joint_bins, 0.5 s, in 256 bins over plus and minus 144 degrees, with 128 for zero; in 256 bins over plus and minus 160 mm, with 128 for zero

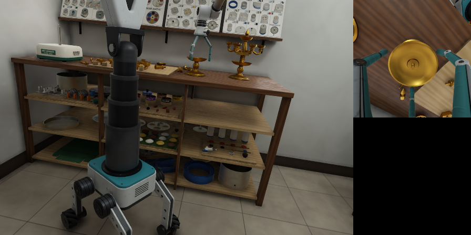R joints 57 131 -95 98 -69 56 101, 97 -688 911, 1 0 -100, 78 62 1, 155, tips 0 -84 199, 73 42 200, -73 42 199. Torso joints 372. Base. Camera -781 608 1016, 58 -75 -33, -77 -63 10

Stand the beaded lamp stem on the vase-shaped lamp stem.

128 130 132 128 129 132 128 226 128 128 128 128 128 128 128 128 128 128 128 128 128
